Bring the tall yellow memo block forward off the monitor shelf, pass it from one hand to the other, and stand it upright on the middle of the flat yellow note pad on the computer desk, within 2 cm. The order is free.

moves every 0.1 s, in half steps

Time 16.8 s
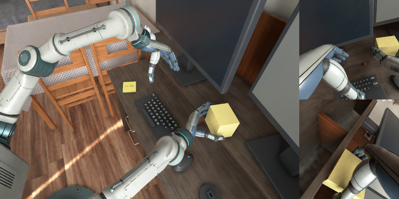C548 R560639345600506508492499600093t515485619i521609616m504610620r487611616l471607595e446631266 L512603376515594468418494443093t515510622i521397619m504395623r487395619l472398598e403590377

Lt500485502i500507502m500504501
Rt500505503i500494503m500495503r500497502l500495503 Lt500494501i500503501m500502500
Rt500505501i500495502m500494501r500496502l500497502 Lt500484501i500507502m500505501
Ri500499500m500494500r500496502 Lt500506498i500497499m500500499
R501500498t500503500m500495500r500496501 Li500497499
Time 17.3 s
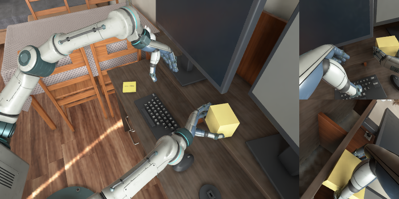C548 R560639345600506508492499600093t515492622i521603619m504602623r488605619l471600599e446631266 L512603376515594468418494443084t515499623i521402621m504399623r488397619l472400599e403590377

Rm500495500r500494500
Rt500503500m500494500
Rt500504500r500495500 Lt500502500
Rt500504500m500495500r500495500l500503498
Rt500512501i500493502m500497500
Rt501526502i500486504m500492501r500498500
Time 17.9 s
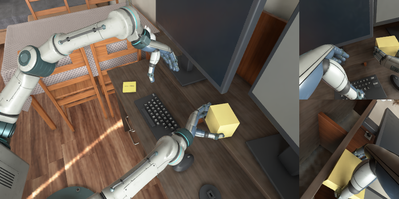C548 R560639345600506508492499600090t515495622i521604619m504597623r488597619l471602598e446631266 L512603376515594468418494443093t515507622i521399620m504398622r488397619l472400599e403590377

Rt501538499i499481504m500489500r500494501
hold
Rm500488500r500494501
Rt502538498i500485503
R494490500i500486503 L502500494500502500500
R484482497 L507498485500506500500
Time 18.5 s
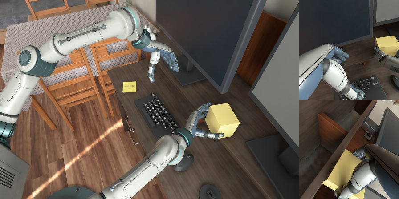C548 R560639345600506508492500600087t515496623i521599620m504596623r488596619l471603597e446630265 L512603376515594468418494443093t515507622i521399620m504398622r488397619l472400599e403590377

R467480493498498499500 L509496477500510500500
R446486486t498538497 L509496471501512498500
R428494486500498500500e505434423 L509500471501512498500
R415496498500492500500t497538497e500450432 L512506471500514500500
R406494517500486500500e496460449 L515512470500516500500
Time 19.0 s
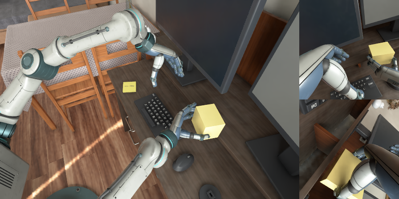C548 R544636344599505511489500599088t518495622i521601620m504595623r488595620l471603597e448614247 L515603368511594467412494453093t515507622i521399620m504398622r488397619l472400599e407591373

R406494536500486500500t496538498m500490500e492466475 L511518475500514500500
R407492550500486500500e493476496 L507522482500514500500
R412492559498484499500e491480511 L503524490498512499500
R420492560500484500500e492482519 L502526494498508499500
R433494551500488500500e494488519 L500524497500504500500
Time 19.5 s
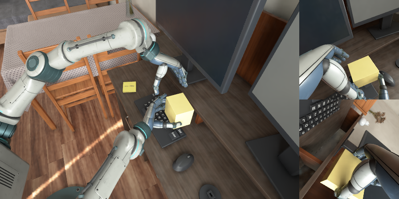C548 R521635356597506524476500597088t516495623i521601620m504595623r488595620l471603597e446607245 L517609363508594466407494463093t515507622i521399620m504398622r488397619l472400599e409594375

R449494538500492500500e495492515 L498522499
R473496519501494498500e498496509 L500512500
R490498505t496538497i500485503r501496501e499500502
Re500502500
hold
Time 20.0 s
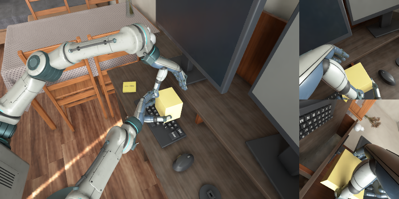C548 R512635363595506529471499596087t515496622i521600620m505596623r488596620l471603597e445606247 L517612363507594466407494464093t515507622i521399620m504398622r488397619l472400599e408594376

R500496500
hold
L497498500
R500498497t498538498i500488503m500489500
hold
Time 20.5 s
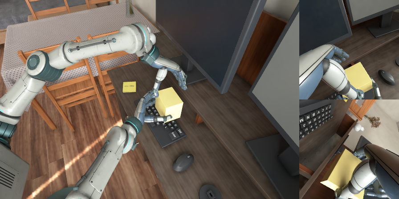C548 R512634363595506530470499596088t515496623i522601620m505596623r488596620l471603597e445606247 L517612364507594466407494464093t515507622i521399620m504398622r488397619l472400599e408594376

hold
L500502500t500499500i500498499m500502500r500501500l500499499
L500522497499500502500t500495500i500502501m500506501r500505500l500501501
L501544496497500503500t500495500e499516520
Rt499538498i499486503m499489500r499496501 L502554494497500503500t500495500m500506500r500505500
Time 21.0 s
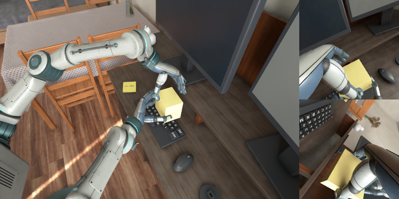C548 R512634362595505530470500596088t515496623i522601620m505596623r488596620l471603597e446606247 L517618363506593465407492464086t515502622i521400620m504403623r488402619l472401600e408596378

L503556497497500503500t500495500i500503501m500504500r500505500l500502501
L500546497t500495500i500504501m500504500r500505500l500503502
L498534499t500495500i500504501m500505500r500505500
L498516499t500496500i500504501r500505500l500502501
Lt500497500m500505500r500505500l500503501
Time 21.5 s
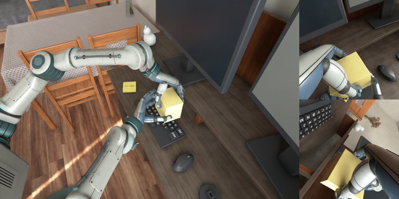C548 R512634363595506530470500596087t515496623i521600620m505596623r488596620l471603597e446606247 L518628362505593464407491464075t515497622i521405622m504409623r488409619l472404601e407598382

Rt500539498i500487503 L500500500t500502500i500502501m500505500r500505500l500499500
Li500504501m500505500r500505500
Li500504501m500505500r500505500l500497499
Li500505501m500505500r500505500
R500498500 Li500505501m500500499r500505500
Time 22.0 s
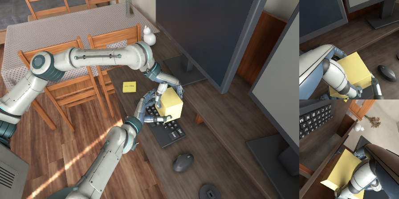C548 R512634363595506530470500596088t516496623i522601620m505596623r488596620l471603597e446606247 L518628363505593464407491464071t515499622i521410623m504415623r488416619l472403601e407598382

Li500505500m500499500r500499500
Lt500494500i500502500m500502499r500501500
Lt501480500i500508501m500507500r500502500l500501500
Lt501467497i499515501m500511499r500504500l500501501
Lt502465495i499518500m500512498r500505500
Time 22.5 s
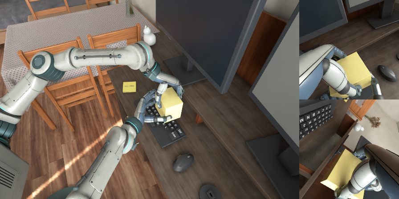C548 R512634363595505530470500596088t516496623i522601620m504596623r488596620l471603597e446606247 L518628363505593464407491464066t515496622i521414623m504416623r488416620l472404601e407598382

R500500500t499529499i499490502m500491500r500497500 Lt502463493i499520499m500513498r500505500l500498499
Rt499510501i500497501m500497500r500499500 Lr500505500l500501500
Rt500499500i500501500m500501500r500501500l500501499 Li500517499
Rt500497500i500504499m500503500r500500501l500503498 Ll499500500
Rt500495499i500505498m500505500r500504501l500505496 L497498500498498499500i500518499l500497498
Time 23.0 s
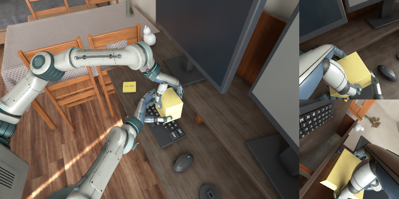C548 R513634363595505530470499596093t516492622i522604619m505598623r488597620l471605596e446606247 L518628362505593464407491464065t516495623i521415623m504416623r487416620l472404601e407599382

Rt498491496i500510495m500514497r500510498l500506496
R497500500t499491495i500507496m500511497r500512496l500502499 Lm501514498l500497499
Rt499496498i499502498l500498502
R493500496i499498500 L500496500
R462500483t501501501 L504494501
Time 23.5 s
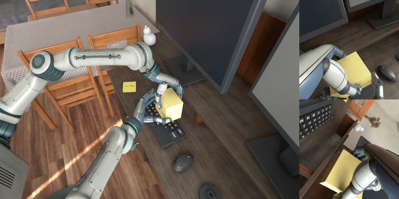C548 R512634362595505530470499596093t515485619i521610616m505610620r488610617l471607595e446606247 L518628363506593463407491464065t516495623i521415623m504416623r487416620l472400599e407598382

R429500466t500500501i500499501e487464460 L506492505
R422498444e480454446 L507490516t500464493l500501501
R433498427499502502500e474450438 L503490534
R454500427e478466436 L480502554
R473502440 L455512572l500502501
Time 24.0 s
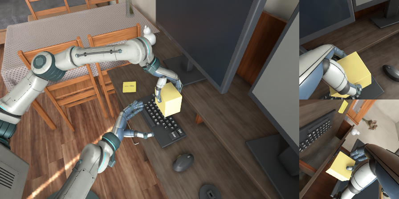C548 R494634346595506529471500596093t515485620i521609616m505610620r488610617l471606595e441595232 L516628372506593464407491464065t516495623i521415623m504416623r487416620l472401600e406600383

R486500464 L440516586501498498500
L435518589e435518563
L433520590502498501500e435526558
R500500500500500500500 L435520589502498501500
L434518586
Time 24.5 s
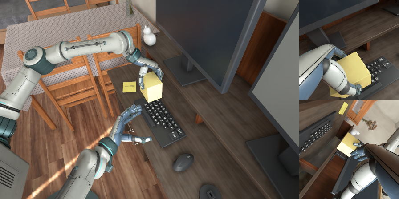C548 R493634343595506529471500596093t515485620i521609616m505610620r488610617l471606595e440595228 L498634396507593465408493462065t516495623i521415623m504416623r487416620l472403601e388605400

L436518585500500500500
L434520586500498500500
L436520585
R500500500 L436520587503498500500
L436524587e456540520
